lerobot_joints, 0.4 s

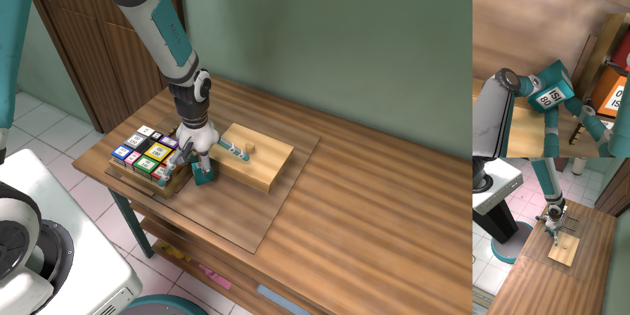R joints -17 34 124 0 22 -48, 464 121 82, 0 0 -100, 43 90 0, 33, tips 0 -24 147, 113 -37 129, 15 21 146, -14 20 147, -113 -37 129. Torso joints 752. Base. Camera 149 -304 685, 48 46 -75, 68 -73 -1
{"j1.pos": -16.7, "j2.pos": 33.5, "j3.pos": 123.8, "j4.pos": -0.4, "j5.pos": 22.4, "j6.pos": -47.5, "grip.pos": 21, "thumb_x.pos": 0.0, "thumb_y.pos": -24.1, "thumb_z.pos": 146.6, "index_x.pos": 112.6, "index_y.pos": -36.5, "index_z.pos": 128.9, "middle_x.pos": 14.6, "middle_y.pos": 20.6, "middle_z.pos": 146.4, "ring_x.pos": -14.0, "ring_y.pos": 19.6, "ring_z.pos": 146.7, "little_x.pos": -112.8, "little_y.pos": -36.7, "little_z.pos": 129.1, "t1.pos": 752.2, "forward.pos": 0.0, "left.pos": 0.0, "turn_left.pos": 0.0}

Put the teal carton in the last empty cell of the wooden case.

{"j1.pos": -16.7, "j2.pos": 34.2, "j3.pos": 123.7, "j4.pos": -0.4, "j5.pos": 21.8, "j6.pos": -47.5, "grip.pos": 8, "thumb_x.pos": 0.0, "thumb_y.pos": -18.9, "thumb_z.pos": 145.1, "index_x.pos": 112.4, "index_y.pos": -36.4, "index_z.pos": 129.5, "middle_x.pos": 12.5, "middle_y.pos": 17.0, "middle_z.pos": 145.2, "ring_x.pos": -11.0, "ring_y.pos": 15.0, "ring_z.pos": 145.2, "little_x.pos": -111.9, "little_y.pos": -36.2, "little_z.pos": 130.0, "t1.pos": 752.2, "forward.pos": 0.0, "left.pos": 0.0, "turn_left.pos": 0.0}
